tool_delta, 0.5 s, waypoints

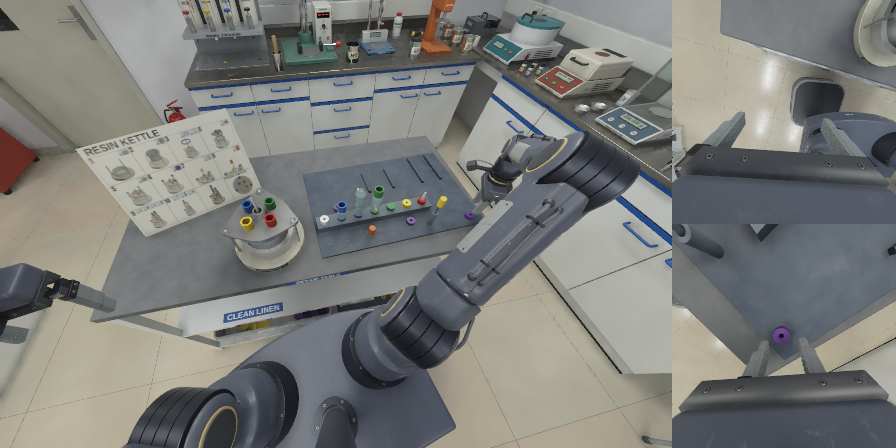R 481 591 490, 0 100 1, 32 -1 95, 42. L -427 372 79, 0 100 0, 93 0 37, 110. Base. Head -22 55. Camera 658, 0 82 57, 100 0 0

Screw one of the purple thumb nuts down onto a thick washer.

R500496544501499501500 L500500500500500500500 B500500500
